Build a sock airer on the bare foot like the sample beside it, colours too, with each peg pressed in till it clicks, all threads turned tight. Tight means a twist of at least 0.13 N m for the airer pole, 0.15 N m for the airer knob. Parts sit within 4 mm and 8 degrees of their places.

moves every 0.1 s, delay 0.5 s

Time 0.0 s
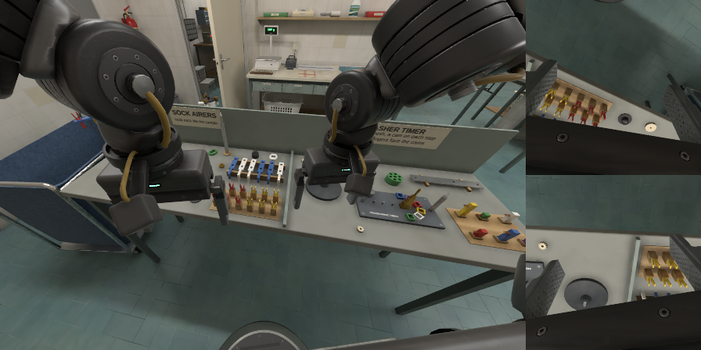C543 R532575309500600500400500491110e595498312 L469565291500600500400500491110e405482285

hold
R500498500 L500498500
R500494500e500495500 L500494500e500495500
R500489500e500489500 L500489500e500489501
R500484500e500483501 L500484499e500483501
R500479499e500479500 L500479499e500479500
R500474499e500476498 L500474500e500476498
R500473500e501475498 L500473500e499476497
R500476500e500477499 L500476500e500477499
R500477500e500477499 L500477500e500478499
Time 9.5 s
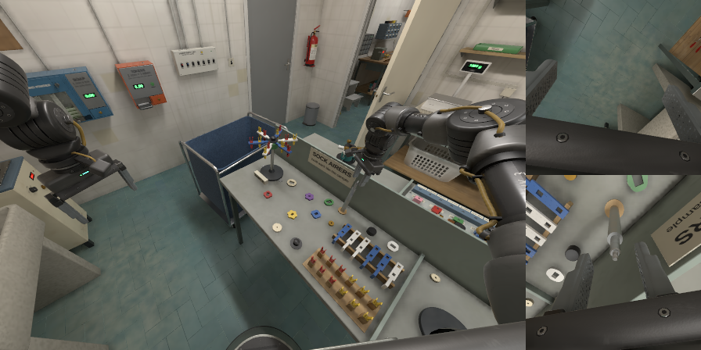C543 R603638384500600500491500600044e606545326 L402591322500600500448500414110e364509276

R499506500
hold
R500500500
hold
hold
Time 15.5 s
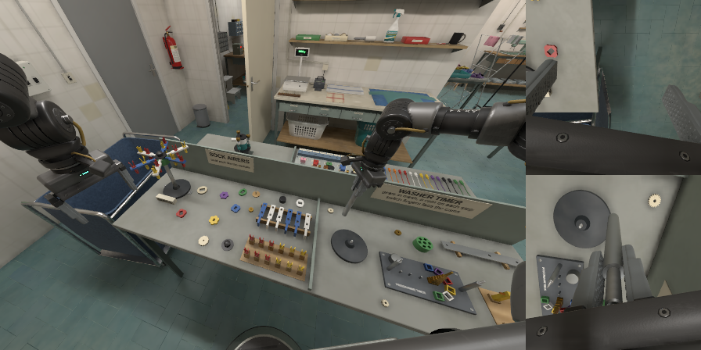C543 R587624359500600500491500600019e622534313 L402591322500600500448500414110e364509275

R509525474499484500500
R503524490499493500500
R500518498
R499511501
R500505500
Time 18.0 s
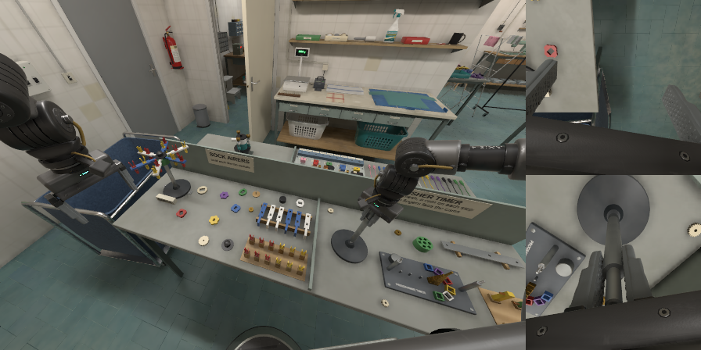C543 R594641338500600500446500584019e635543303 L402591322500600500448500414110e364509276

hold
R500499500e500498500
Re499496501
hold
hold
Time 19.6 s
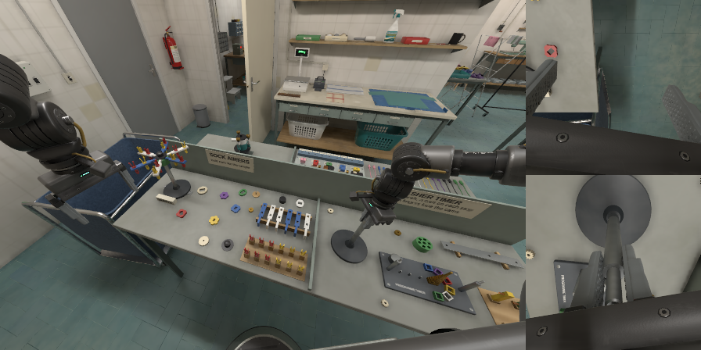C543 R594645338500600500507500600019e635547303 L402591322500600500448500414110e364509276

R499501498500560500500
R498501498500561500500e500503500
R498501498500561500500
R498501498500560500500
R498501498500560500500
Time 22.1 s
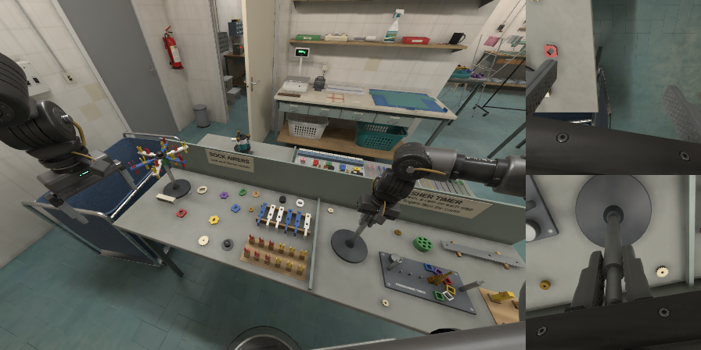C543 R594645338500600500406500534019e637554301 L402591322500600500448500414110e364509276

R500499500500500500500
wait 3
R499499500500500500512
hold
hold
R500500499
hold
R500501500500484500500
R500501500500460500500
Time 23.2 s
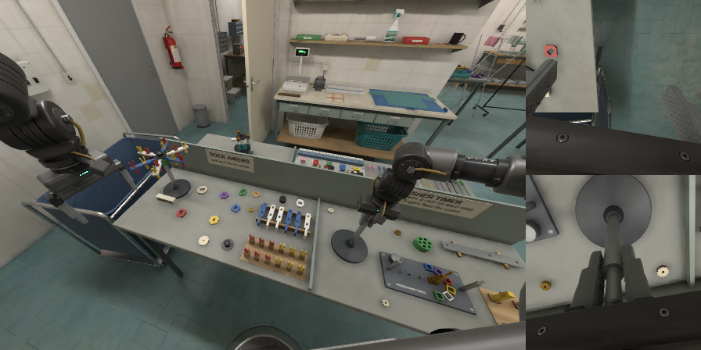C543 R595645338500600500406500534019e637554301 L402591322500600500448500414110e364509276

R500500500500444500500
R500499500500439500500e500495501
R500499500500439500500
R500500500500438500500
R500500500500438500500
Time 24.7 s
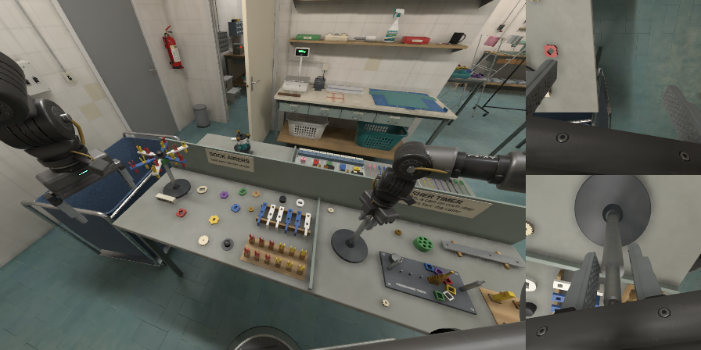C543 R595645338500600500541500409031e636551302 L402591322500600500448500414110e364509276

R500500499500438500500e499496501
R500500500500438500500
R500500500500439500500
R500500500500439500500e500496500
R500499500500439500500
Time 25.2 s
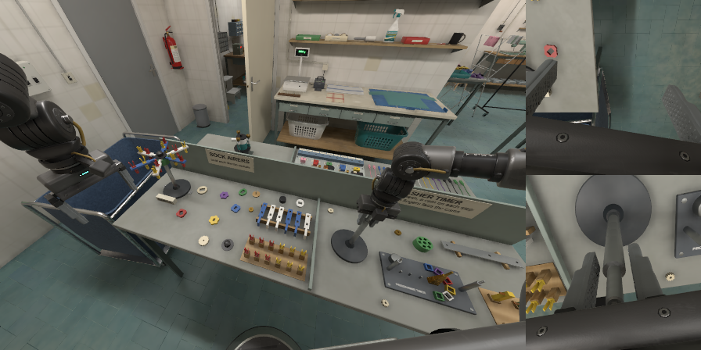C543 R594645338500600499600500495031e636549302 L402591322500600500448500414110e364509275

R500499500500438500500e497494502
R500500499500439500500
R500500500500438500500
R500500500499438500469
R500500500499453500500e498495502
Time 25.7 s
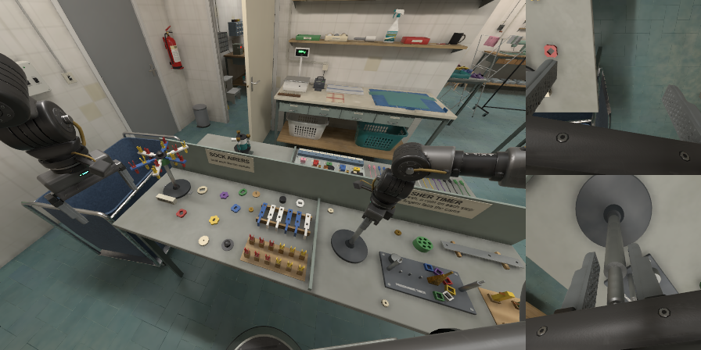C543 R595645338500600500559500581031e635548303 L402591322500600500448500414110e364509276

R500500500500477500500
hold
hold
R500500500500516500500
R500500500500540500500
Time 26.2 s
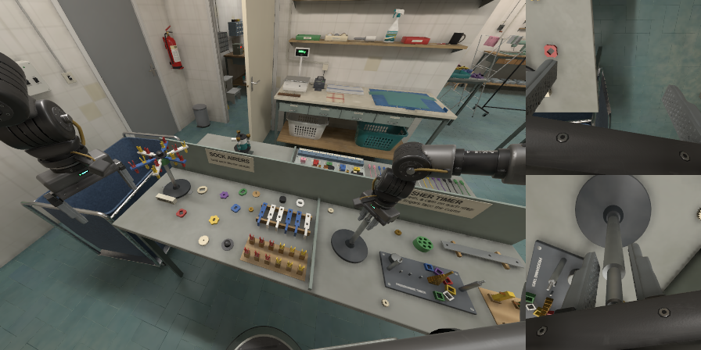C543 R594644338500600500446500584029e635545304 L402590322500600500448500414110e364509276

R500500500500557500500
R500500499500561500500e501503499
R500500499500562500500
R500500499500562500500
R500500499500562500500
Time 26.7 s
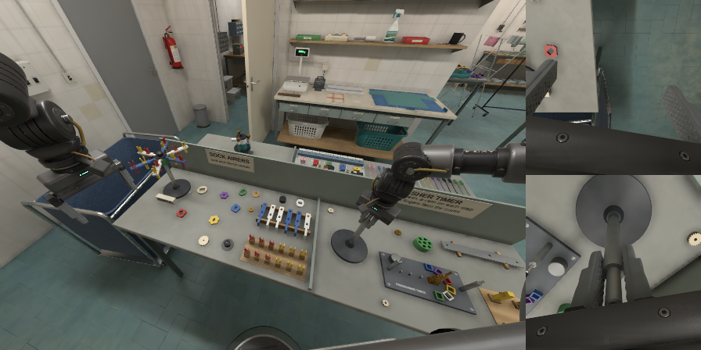C543 R595645338500600500449500586019e635545304 L402591322500600500448500414110e364509276

R500500499500561500500e501503499
R500500498500561500500
R500500498500562500500
R499500498500562500500e501503499
R499500498500562500500
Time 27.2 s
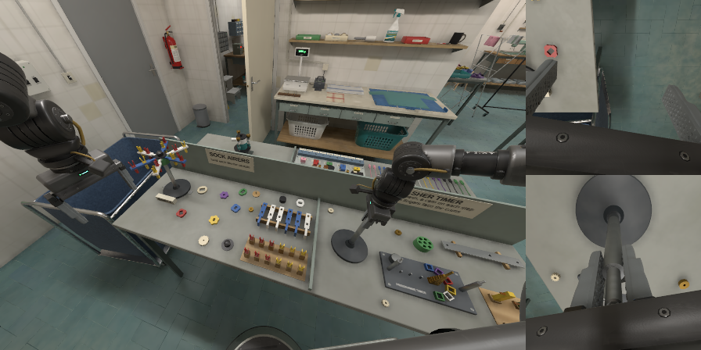C543 R595644338500600500554500584019e636548303 L402590322500600500448500414110e364509275

R499500498500561500500
R499500498500562500500
R499500498500561500500e500503499
R498500498500562500500
R498500498500563500500
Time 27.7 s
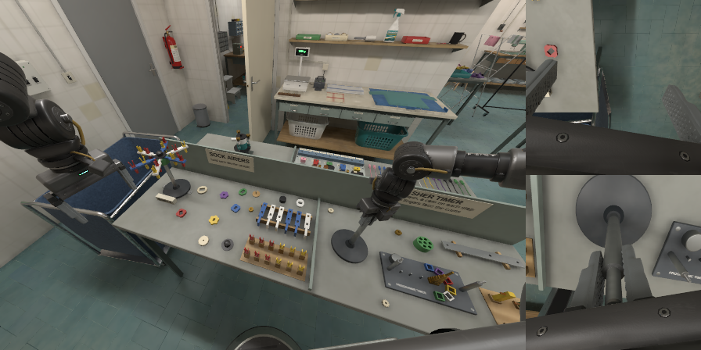C543 R595645338500600500599500490019e636549302 L402591322500600500448500414110e364509275

R498500498500563500500e500502500 Le500500500
R498500499500561500500
R498500499500561500500
R498500499500562500500
R498500499500561500500e500502500
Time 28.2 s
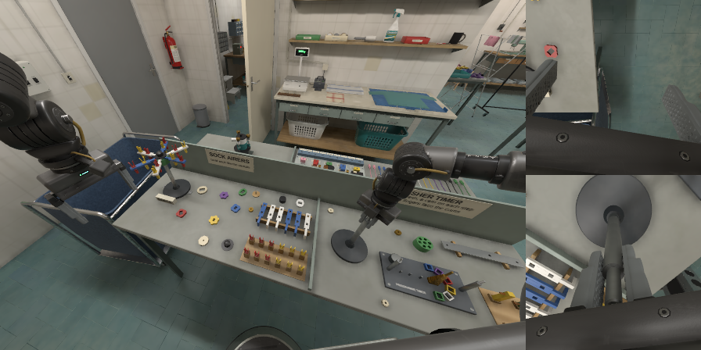C543 R595645338500600500546500411019e637551301 L402591322500600500448500414110e364509275

R498500500500561500500
R498500500500562500500
R499500500500562500500
R499500500500561500500e500501500
R499500500500547500500
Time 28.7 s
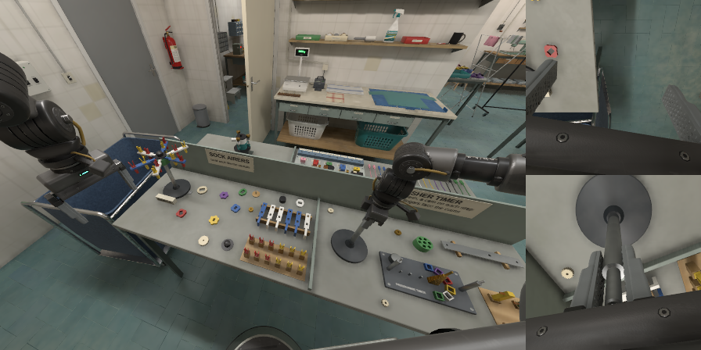C543 R595645338500600500432500427019e637553301 L402591322500600500448500414110e364509276

R499500500500522500500
hold
hold
R499500500500500500512
hold
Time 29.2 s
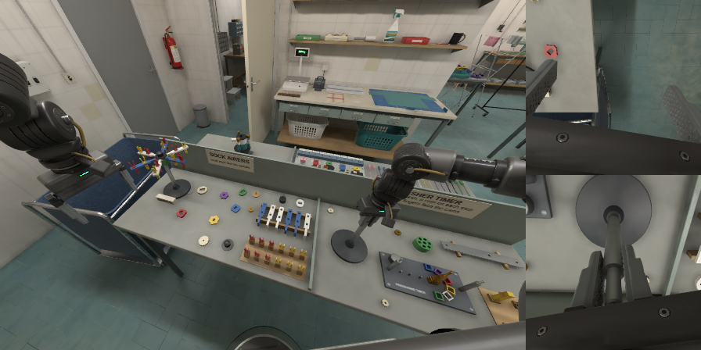C543 R595645338500600500401500517019e637555301 L402591322500600500448500414110e364509276

hold
hold
hold
R501500500500485500500
R501500500500461500500
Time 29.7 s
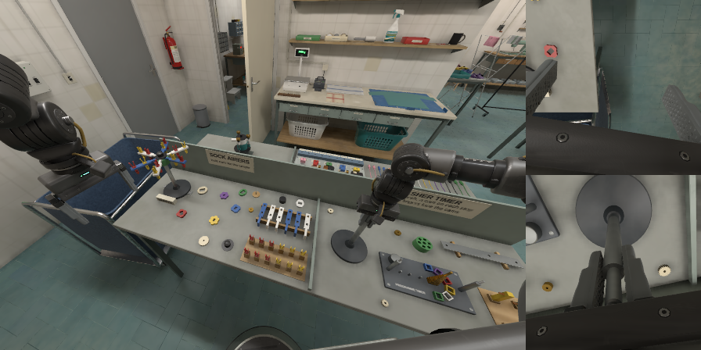C543 R595646338500600500407500536019e637555301 L402591322500600500448500414110e364509276

R501500499500444500500
R500500499500439500500e500495500
R500500500500438500500
R499499501500438500500
R500499500500438500500
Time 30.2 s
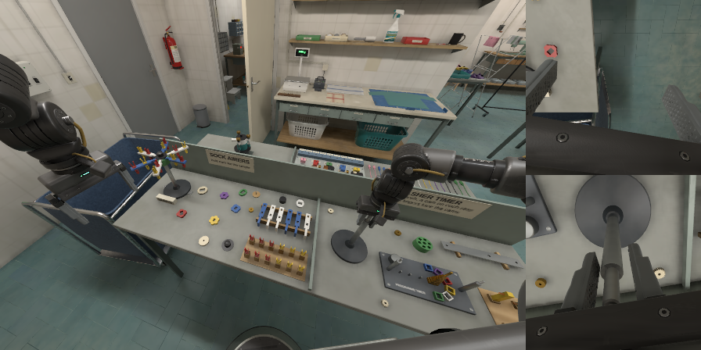C543 R595646338500600500401500512031e637555301 L402591322500600500448500414110e364509276

R500500500500438500500e500496501
R500500500500438500500
R500500500500438500500
R500500500500439500500e500494501
R500500500500439500500
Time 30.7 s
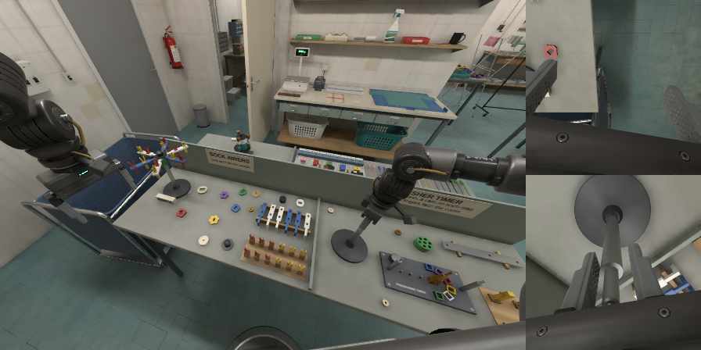C543 R595645338500600500435500424031e637553301 L402590322500600500448500414110e364509275

R500499500500438500500
R500500499500438500500
R500500500500438500500e498495502
R500500500500438500500
R500499500500438500500
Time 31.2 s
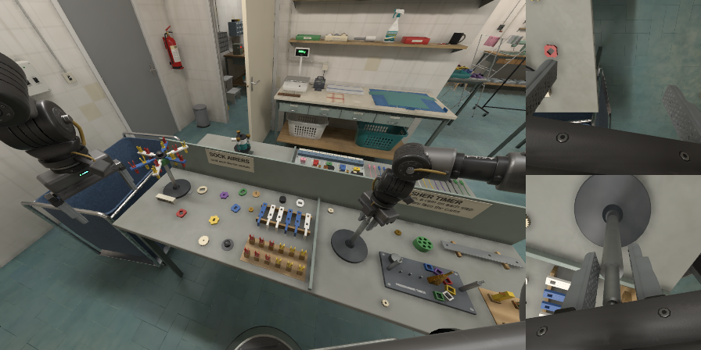C543 R595645338500600500549500413031e636551302 L402591322500600500448500414110e364509276

R500500499500437500500
R500500500500438500500e499495501
R500500500500438500500
R500499500500438500500
R500499500500439500500e499493501
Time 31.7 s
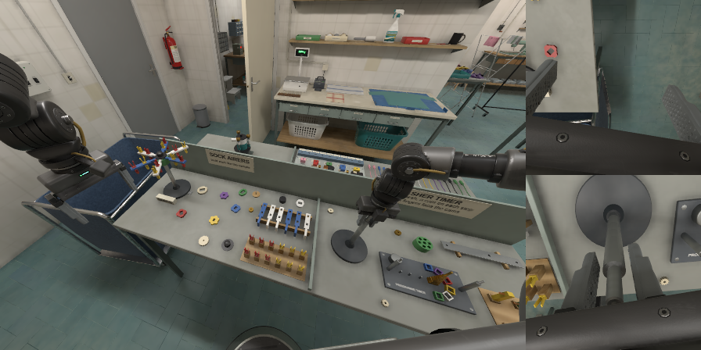C543 R595645338500600500600500505031e636550303 L402591322500600500448500414110e364509276

R500500500500438500500
R500500500500438500500
R500500500500438500500
R500500500500439500469e498495501
R500500500500454500500
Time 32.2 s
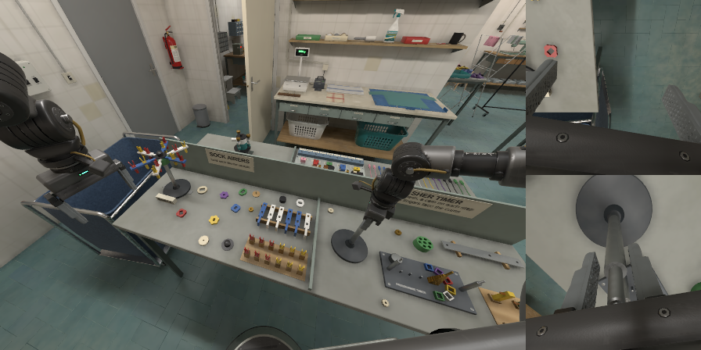C543 R595645337501600500550500586031e635548303 L402590322500600500448500414110e364509275

R500500500499478500500
R500499500499494500500
hold
R500499500500516500500
R500499500500540500500
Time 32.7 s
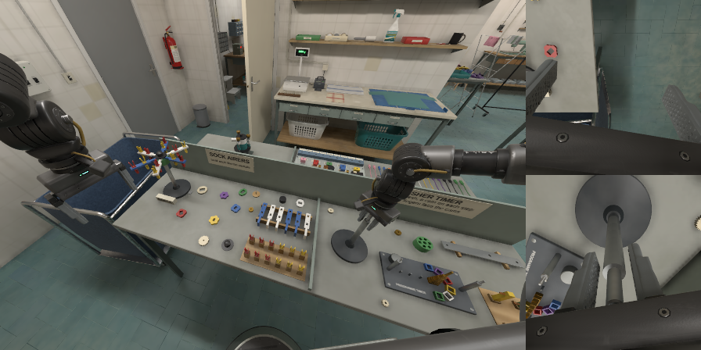C543 R595645338500600501442500582019e635544304 L402590322500600500448500414110e364509275

R500499500500556500500
R500499499500560500500e500503500
R500499499500561500500
R500499499500563500500
R500499499500563500500
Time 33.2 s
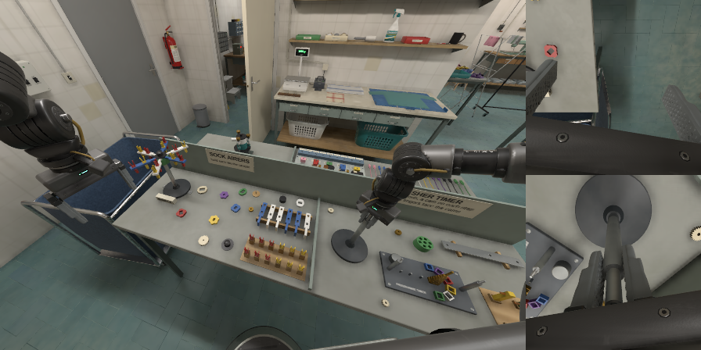C543 R595645338500600500460500592019e635545303 L402590322500600500448500414110e364508275

R500499499500561500500e501502499
R500499498500562500500
R500499498500563500500
R500499498500563500500e502503498
R499499498500562500500
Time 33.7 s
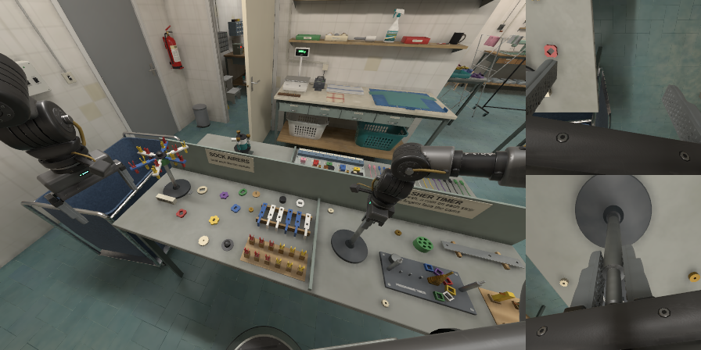C543 R595645338500600500554500584019e635548303 L402591322500600500448500414110e364509275

R499499498500562500500
R499499498500562500500
R499499498500562500500e500502499
R498499498500562500500
R498499498500562500500
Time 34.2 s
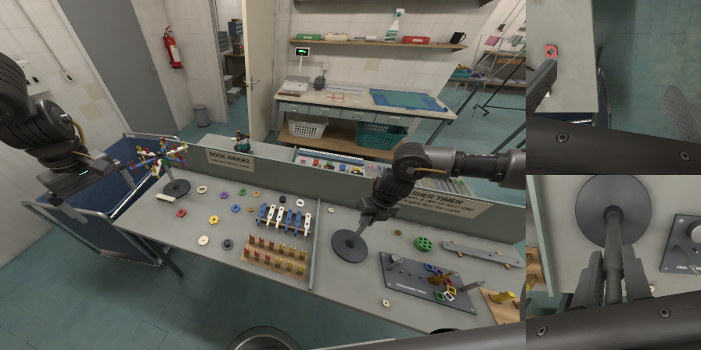C543 R595645338500600500598500478019e636549302 L402590322500600500448500414110e364509275

R498499498500562500500
R498499499500561500500e500502500 Le500500499
R498499499500561500500
R498499499500563500500
R498499499500562500500e499502501 Le500500499
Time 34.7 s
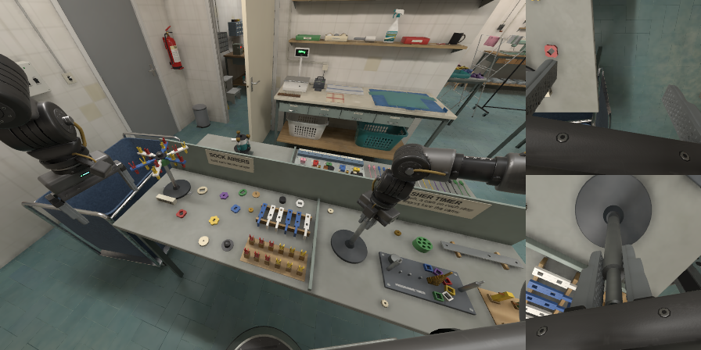C543 R595646338500600500524500403019e637553301 L402591322500600500448500414110e364509276

R498499500500562500500
R499499500500562500500
R499499500500562500500
R499499500500562500500e500501501
R499499500500547500500
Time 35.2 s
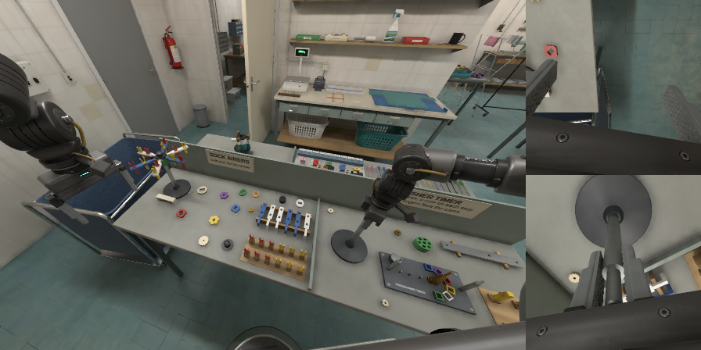C543 R595646337500600500424500435019e637554301 L402591322500600500448500414110e364509275

R499499500500522500500
hold
hold
hold
hold
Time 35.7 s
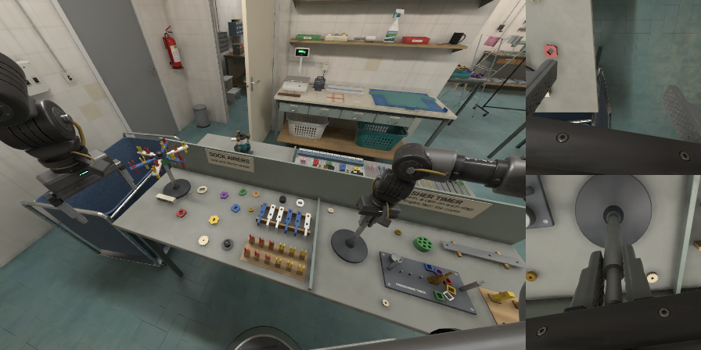C543 R595645338500600500404500527019e637555301 L402590322500600500448500414110e364508275

R500499500500500500512
hold
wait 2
R500500500500495500500
R500500500500475500500
R500500499500455500500
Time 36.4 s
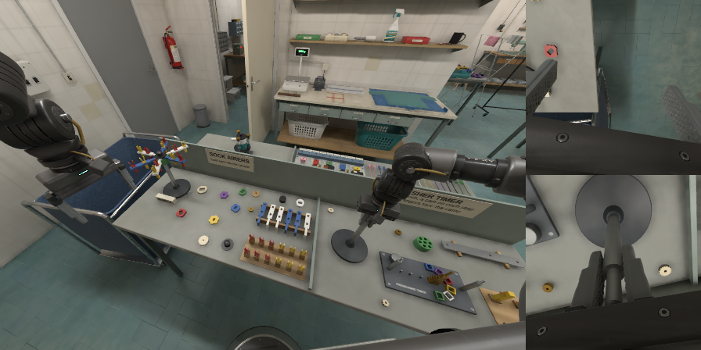C543 R595645338500600500407500537029e637554301 L402590322500600500448500414110e364508275

R500500499500445500500e500495501
R500500500500442500500
R500500500500442500500
R500501499500443500500
R500500500500443500500
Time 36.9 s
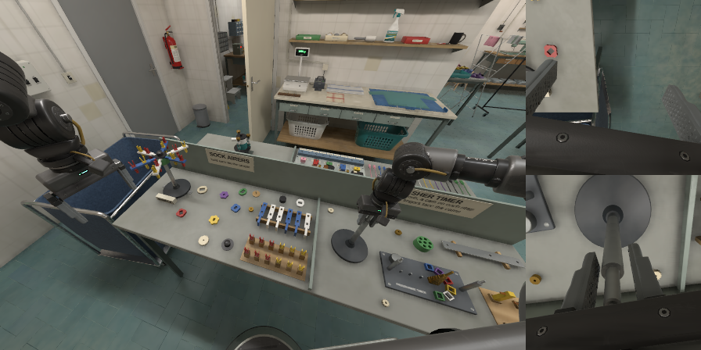C543 R595645338500600500400500505031e637554301 L402590322500600500448500414110e364508275

R500500500500442500500e499494502
R500500500500442499500
R500499500500443499500
R500500499500443500500
R500500500500442500500
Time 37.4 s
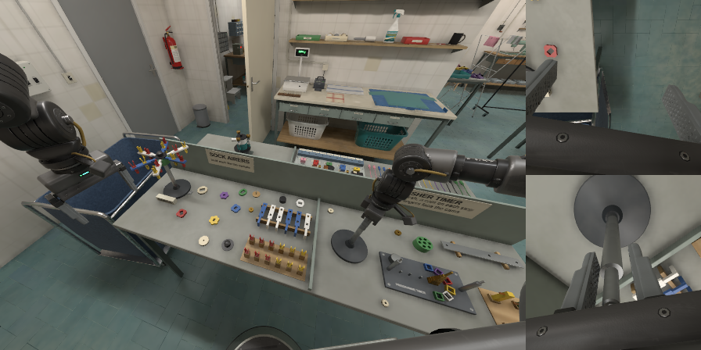C543 R595646337499600500436500424031e637554301 L402591322500600500448500414110e364509276

R501500500500442500500e499494501
R501499500500443500500
R500499500500442500500
R499499500500442500500
R500500500500443500500
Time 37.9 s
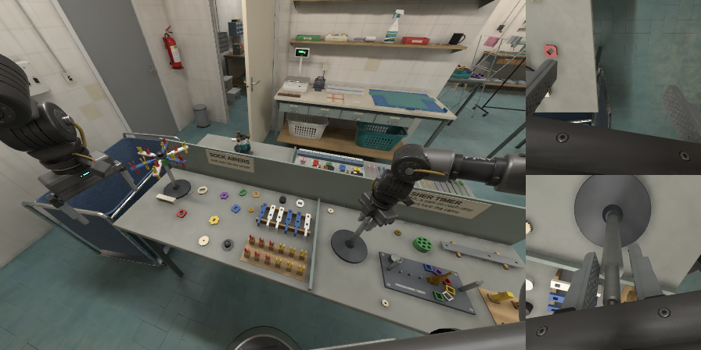C543 R595646337500600500543500410031e637553302 L402591322500600500448500414110e364509276

R500500500500443500500e499496501
R500500500500443500500
R500500500500443500500
R500500499500443500500e499495501
R500500499500442500500
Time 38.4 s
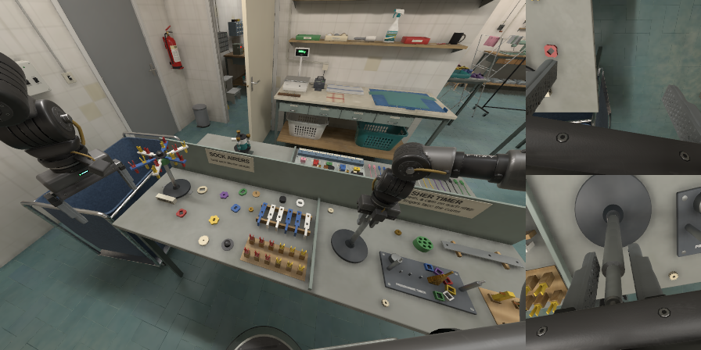C543 R595645338500600500599500490031e636550302 L402590322500600500448500414110e364508275

R500500500500443500500
R500500500500443500500e497495502
R500500500500442500500
R500499500500443500500
R500499500500442500500
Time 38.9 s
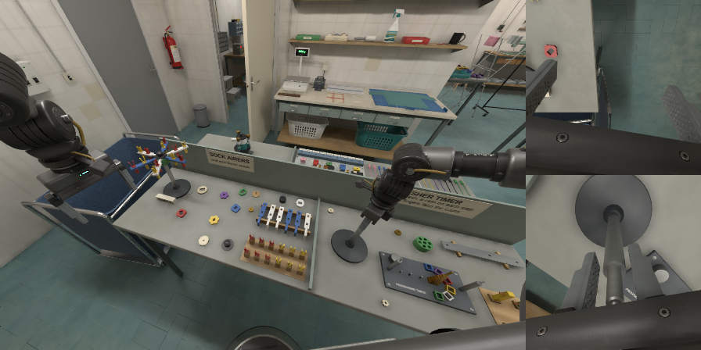C543 R595646337500600500560500580031e636548303 L402591322500600500448500414110e364509276

R500500500500448500469
R500500500500468500500
R500500500500487500500
hold
R500500499500506500500e500497500
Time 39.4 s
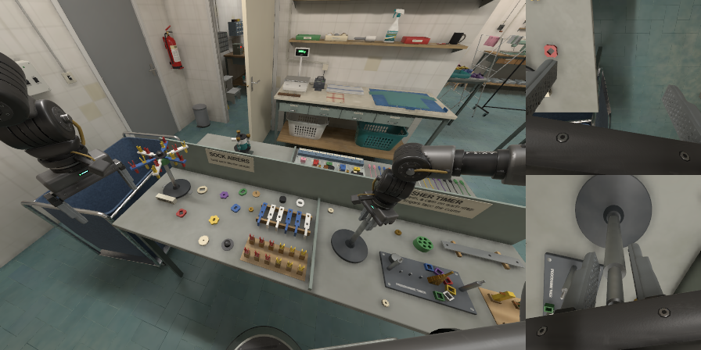C543 R595645338500600500463500593031e635546303 L402590322500600500448500414110e364508275

R500500499499528500500
R500500499499549500500
R500500499500560500500
R500500499500562500500e500503500
R500500499500562500500
